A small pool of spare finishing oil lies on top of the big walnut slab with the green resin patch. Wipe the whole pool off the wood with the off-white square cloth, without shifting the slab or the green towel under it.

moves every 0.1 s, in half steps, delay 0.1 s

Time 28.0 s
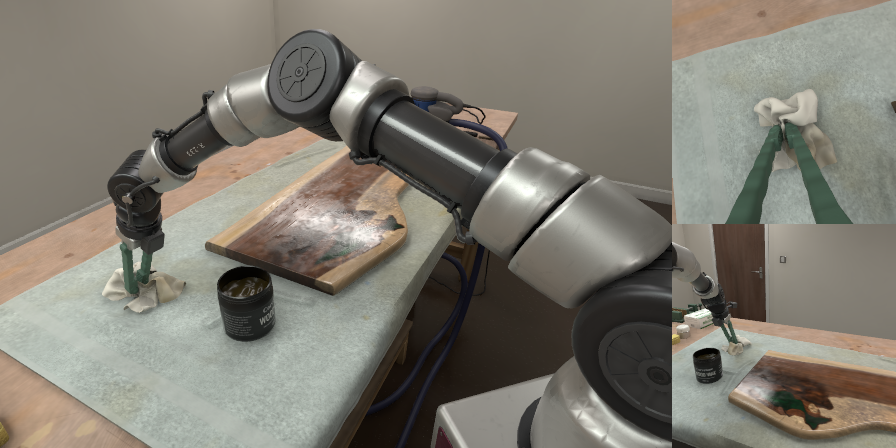C531 R405637416469593521556500583002e502531379

R503496499
hold
hold
R504496500500500500521
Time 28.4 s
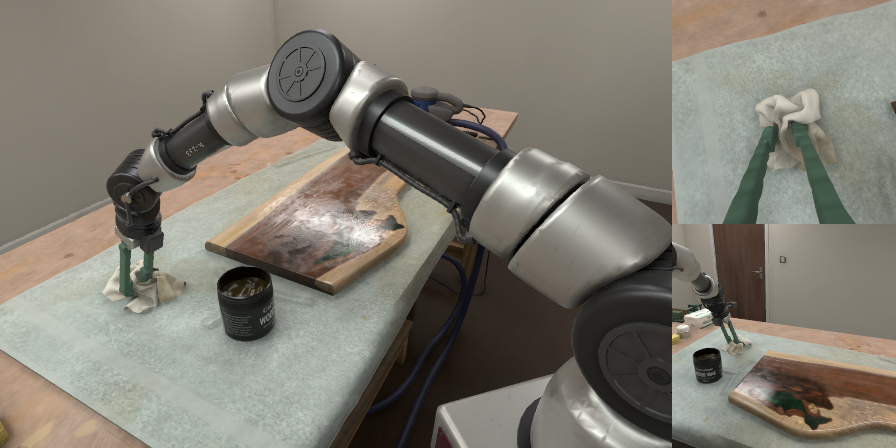C531 R405636416469593521556500583024e502531379

R504494500
R505486498499500502512
R509478496
R515460493500500500514
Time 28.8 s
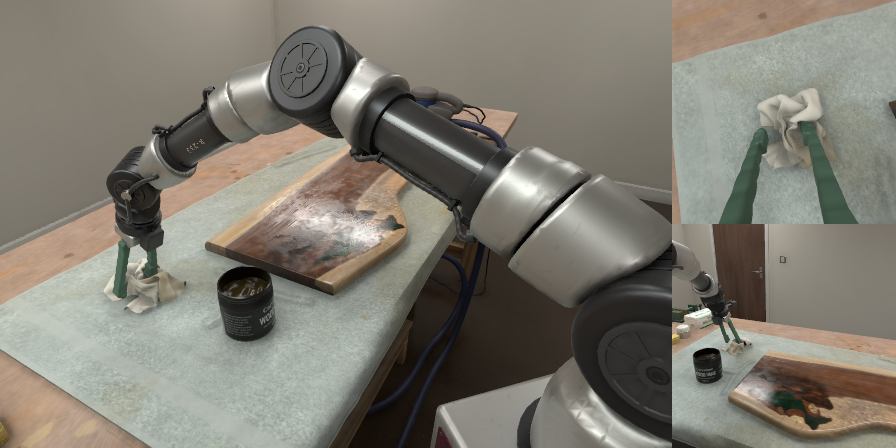C531 R405634416468593521556500583050e503528379

R522438489
R527420483500500500516e497454476
R533410477
R536408476500500500514
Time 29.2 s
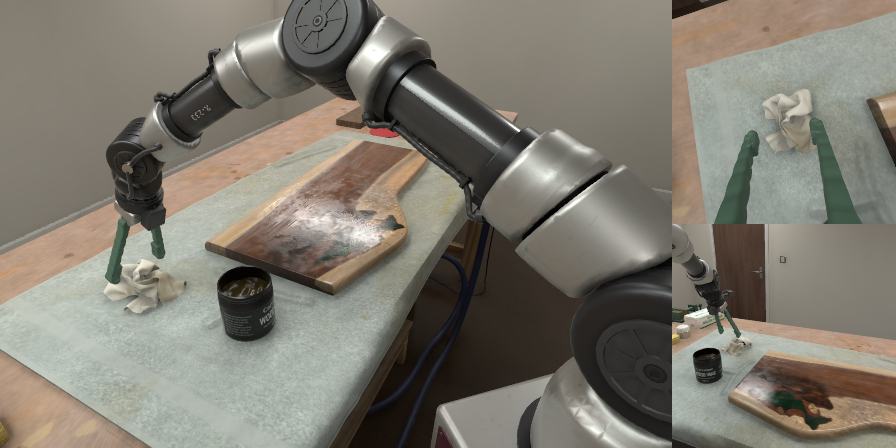C531 R410618412468592521556500583079e509513377

R537414479
R529432484498500499505
R520454488
R513474493
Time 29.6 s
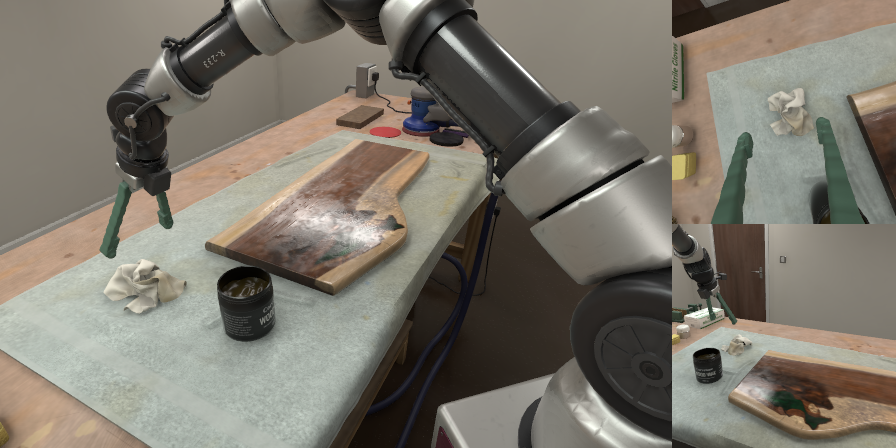C531 R416604409468592522556500583096e515502374

hold
hold
hold
hold
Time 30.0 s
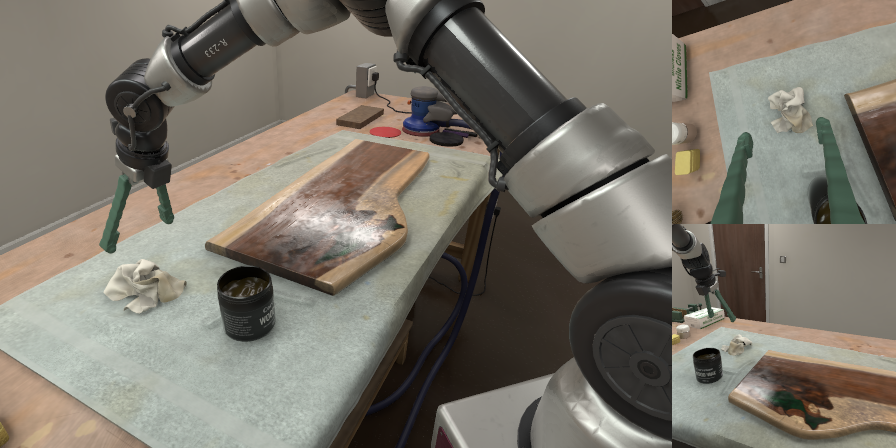C531 R416602408469593521556500583096e517500373

hold
hold
hold
hold
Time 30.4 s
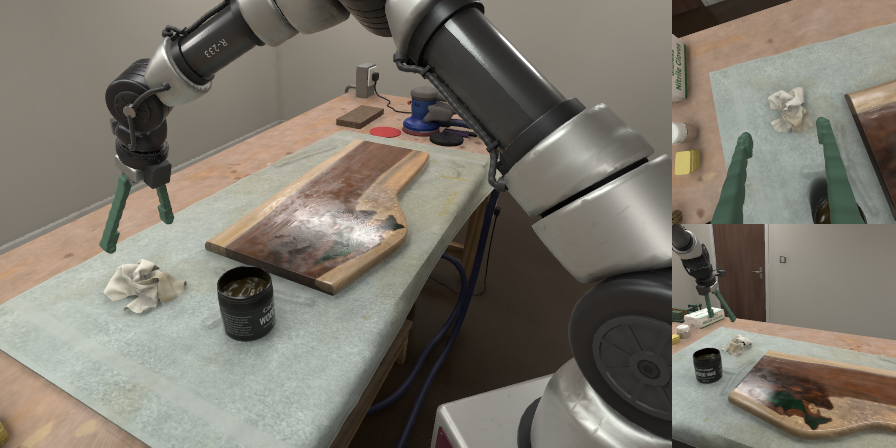C531 R416602408469593521556500583096e517500374

hold
hold
hold
hold
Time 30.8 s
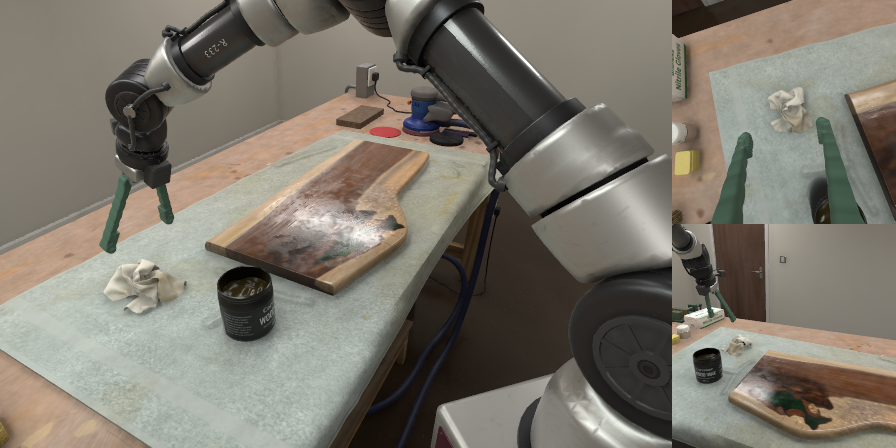C531 R416602408469593521556500583096e517500374

hold
hold
hold
hold
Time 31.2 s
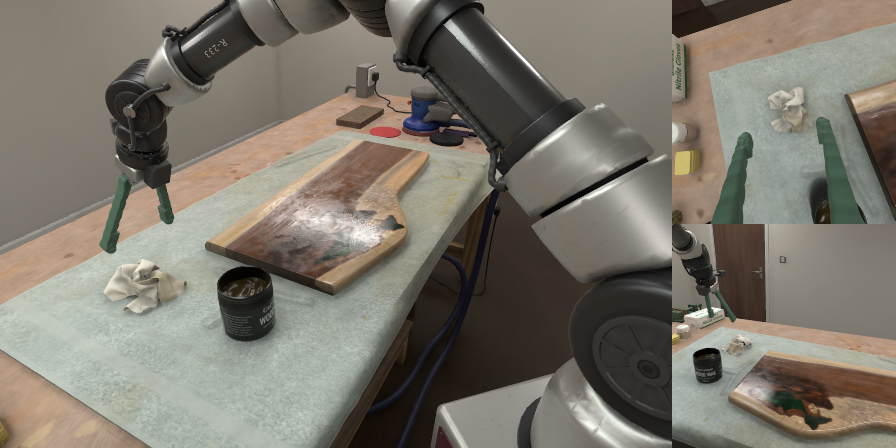C531 R416602408469593521556500583096e517500374

done
